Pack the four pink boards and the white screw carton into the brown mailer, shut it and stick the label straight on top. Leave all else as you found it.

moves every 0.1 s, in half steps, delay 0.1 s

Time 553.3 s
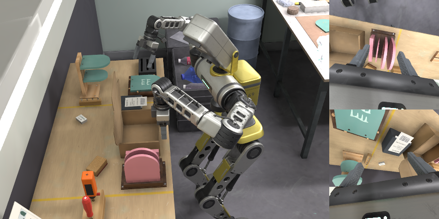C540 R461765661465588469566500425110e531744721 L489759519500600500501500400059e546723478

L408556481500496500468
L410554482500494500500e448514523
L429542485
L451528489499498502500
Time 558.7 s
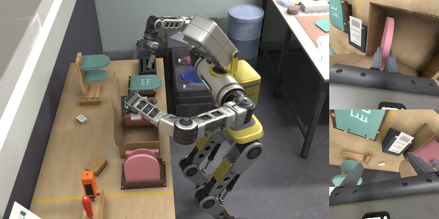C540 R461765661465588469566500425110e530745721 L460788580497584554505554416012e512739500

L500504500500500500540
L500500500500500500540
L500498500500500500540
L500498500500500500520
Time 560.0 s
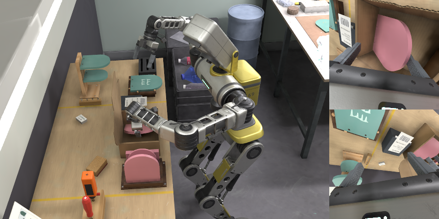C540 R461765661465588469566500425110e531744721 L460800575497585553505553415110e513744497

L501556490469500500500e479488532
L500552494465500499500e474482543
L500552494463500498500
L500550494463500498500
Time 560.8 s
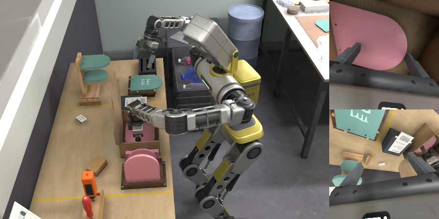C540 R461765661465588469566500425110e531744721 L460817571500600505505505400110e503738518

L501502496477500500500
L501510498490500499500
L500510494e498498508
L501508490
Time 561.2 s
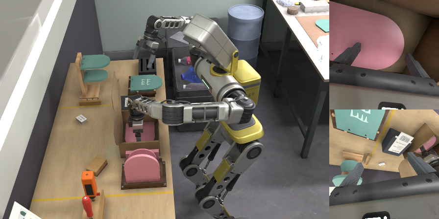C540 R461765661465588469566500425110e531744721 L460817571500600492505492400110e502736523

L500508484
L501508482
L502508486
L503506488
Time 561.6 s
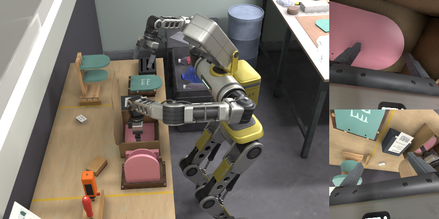C540 R461765661465588469566500425110e531744721 L460817569500600493505493400110e503735521

L503500490
L502494492
L501494498
hold
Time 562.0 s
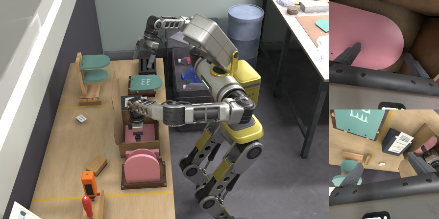C540 R461765661465588469566500425110e531744721 L460817567500600492505492400110e503735520

hold
hold
L500482500500500500460
L500460500502500501460
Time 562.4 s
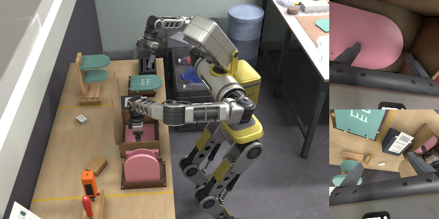C540 R461765661465588469566500425110e531744721 L460816567500600491505491401105e503735520

L499430498506500500460
L502410492510500501460e522458471
L504404476510500501478e531454461
L508412456508500500500e536462452
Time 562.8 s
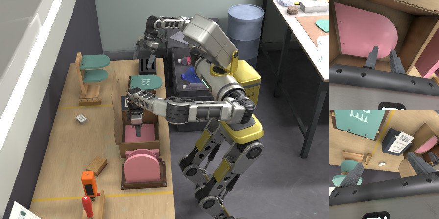C540 R461765661465588469566500425110e531744721 L461797565500600497505497400027e508726514

L509426436506500500500e542468445
L511440420
L516448411
L516450409
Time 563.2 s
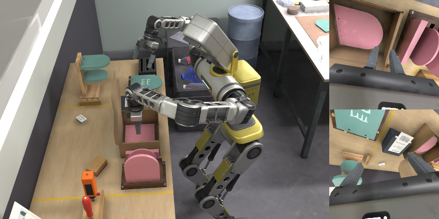C540 R461765661465588469566500425110e531745721 L463783549499600500505500400027e518721501

L514452409
L512454408e547488457
L511462404e546490460
L510474401e543500462
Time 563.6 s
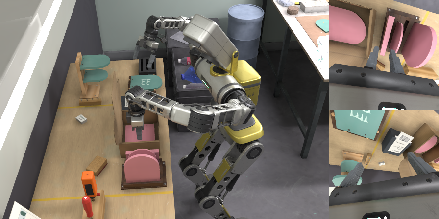C540 R461765661465588469566500425110e531744721 L466773529499600500505500400027e528718491

L508488399e539512463
L506496402498498499500e534514468
L504500422e525510478
L503502449e516506488
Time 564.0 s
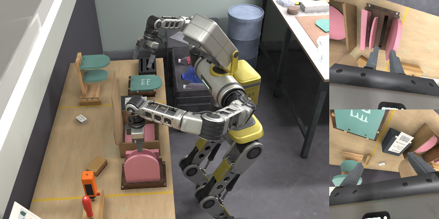C540 R461765661465588469566500425110e531744721 L468772509500600500506500400027e536721484

L500500475500500500500
L498500491
hold
hold
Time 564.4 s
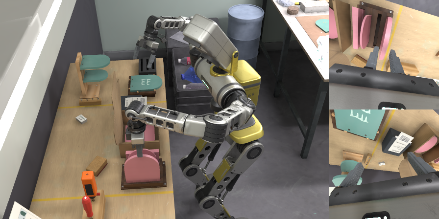C540 R461765661465588469566500425110e531744721 L468772505500600500506500400027e537721484

L500512500
L500524500
L500536500
L502542501
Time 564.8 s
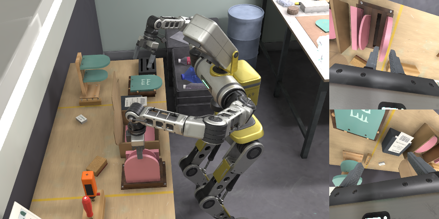C540 R461765661465588469566500425110e531744721 L468777505500600500506500400027e537723483

L500538500
L500530500
L500516500
hold
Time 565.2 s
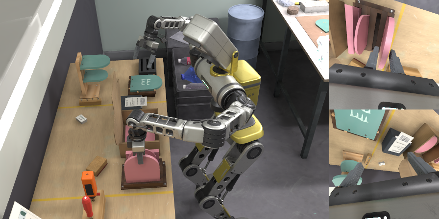C540 R461765661465588469566500425110e531744721 L468783505500600500506500400027e536726482

hold
L500500500500500500473
hold
hold
hold
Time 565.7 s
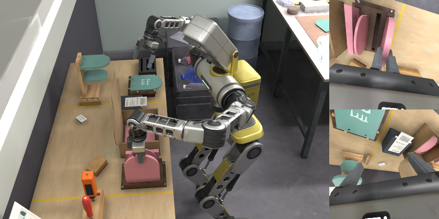C540 R461765661465588469566500425110e531744721 L468783505500600500506500400012e536726482

L500498500
L500484500
L500464500
L499438502e501472511
L499420502e502464515
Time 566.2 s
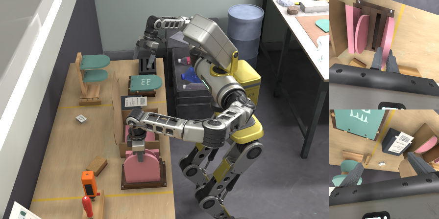C540 R461765661465588469566500425110e531744721 L468778505500600500506500400012e537723483

L500406500e501462519
L500398500e498462522
L500394500e495460526
L500398500e492462529
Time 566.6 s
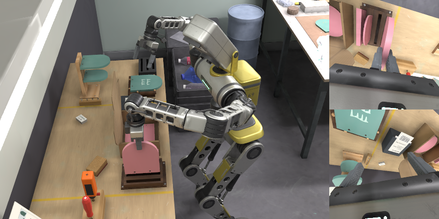C540 R461765661465588469566500425110e531744721 L468758505500600500506500400012e536715487

L500422500e493470525
L499448502
L500474500
hold
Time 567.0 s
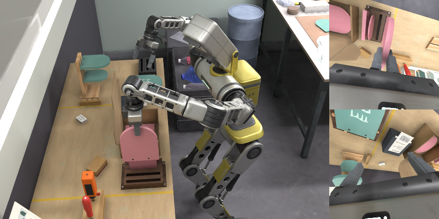C540 R461765661465588469566500425110e531744721 L468743505500600500506500400012e535711491

hold
hold
hold
L499500520502500501500
L496500545506500500500
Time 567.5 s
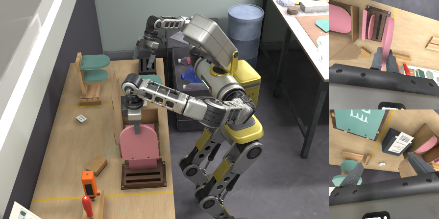C540 R461765661465588469566500425110e531744721 L468743505500600500506500400012e535710491

L494504577513500499500
L494512600518502501500e484500512
L492526608522502502500e483506510
L488540607525500500500e478518504
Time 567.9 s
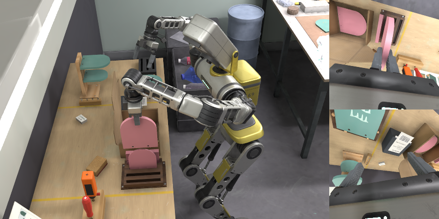C540 R461765661465588469566500425110e531744721 L466746526499599513505513401012e532711494

L485554602527500501500e475528500
L484560597529500501500e478532498
L487562594529500501500e475536500
L488562592525500500500e472538503
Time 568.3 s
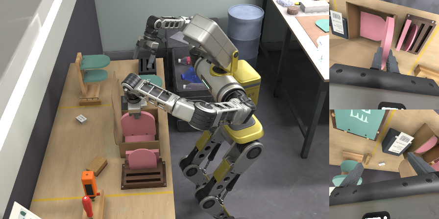C540 R461765661465588469566500425110e531744721 L463758547498595532505532405012e526718494

L490564592522500502500e469536508
L490566591520500501500e468536512
L491566589520500501500e467538516
L491564589520500501500e466540520
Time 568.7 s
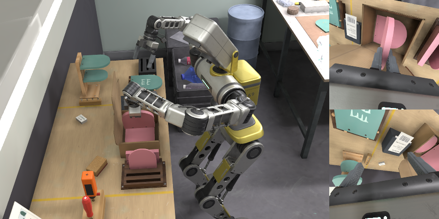C540 R461765661465588469566500425110e531744721 L461771564498589545505545411012e521723496

L494560577516500500500e470538521
L494556561512500501500e474534518
L496544536
L499532518502500501540
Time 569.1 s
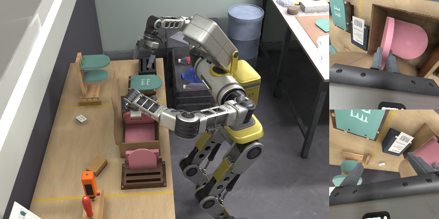C540 R461765661465588469566500425110e531744721 L460783579497584554504554416012e514731500

L500516506502500501540
L500506500502500501540
L501500498500500500540
L500498500500500500540
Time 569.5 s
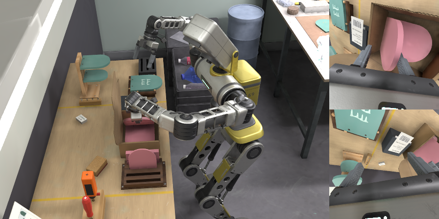C540 R461765661465588469566500425110e531744721 L460786581497584555504555416090e513734501

L500498500500500500520
hold
hold
L499502498
L498514491
